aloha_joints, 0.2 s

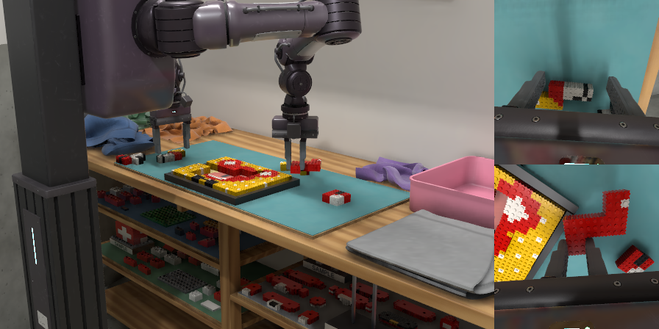R joints 94 36 -110 102 -72 -1 -63, 459 -152 78, 0 -1 -100, 62 -79 1, 22. L joints 101 62 -124 118 -66 -6 -136, 387 272 62, 0 -1 -100, -99 14 0, 82. Torso joints 724. Base. Camera -691 -1253 538, 64 72 -28, 74 -67 -2
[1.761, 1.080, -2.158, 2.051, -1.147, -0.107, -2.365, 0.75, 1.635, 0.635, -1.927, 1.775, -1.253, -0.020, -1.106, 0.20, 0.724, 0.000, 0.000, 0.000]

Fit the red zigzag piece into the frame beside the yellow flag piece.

[1.758, 1.122, -2.175, 1.985, -1.137, -0.098, -2.485, 0.75, 1.605, 0.513, -1.890, 1.794, -1.270, -0.040, -0.751, 0.00, 0.726, 0.000, 0.000, 0.000]
